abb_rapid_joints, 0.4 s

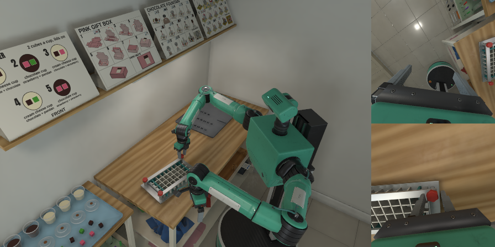R joints 95 65 -105 117 -93 79 -73, 500 -327 75, 0 0 -100, -81 -58 0, 40. L joints 117 48 -100 96 -71 98 -132, 587 274 320, 0 0 -100, 0 -100 0, 110. Torso joints 564. Base. Camera 841 994 1329, -21 -78 -59, -97 25 2
T_ROB_R: MoveAbsJ [94.5,64.6,-104.9,117.0,-93.3,79.3,-73.0], vmax, fine, tool0;
T_ROB_R: g_MoveTo 40.2;
T_ROB_L: MoveAbsJ [117.0,47.7,-100.0,95.9,-71.0,98.2,-132.1], vmax, fine, tool0;
T_ROB_L: g_MoveTo 110.0;
Set_torso [564.4];
Set_base [0.0,0.0,0.0];

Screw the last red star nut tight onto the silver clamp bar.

T_ROB_R: MoveAbsJ [95.4,64.5,-105.5,117.0,-92.8,79.4,-122.6], vmax, fine, tool0;
T_ROB_L: MoveAbsJ [117.2,47.6,-99.9,95.7,-70.9,98.4,-132.1], vmax, fine, tool0;
Set_torso [562.1];
